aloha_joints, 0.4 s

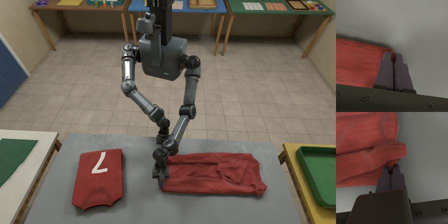R joints 76 -19 -87 50 -56 -37 125, 581 235 819, 53 23 -82, 33 -94 -5, 5. L joints 57 13 -24 42 -26 -66 -126, 784 295 806, 47 20 -86, 31 -95 -5, 6. Torso joints 313. Base. Camera 1122 468 1937, -60 -23 -76, -35 94 0
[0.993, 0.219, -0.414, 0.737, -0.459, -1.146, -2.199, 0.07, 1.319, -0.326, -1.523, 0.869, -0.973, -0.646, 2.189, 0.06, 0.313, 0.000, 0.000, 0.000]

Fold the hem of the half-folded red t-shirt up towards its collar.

[0.990, 0.229, -0.433, 0.866, -0.496, -1.225, -2.162, 0.05, 1.347, -0.262, -1.451, 0.976, -1.067, -0.687, 2.265, 0.05, 0.313, 0.000, 0.000, 0.000]
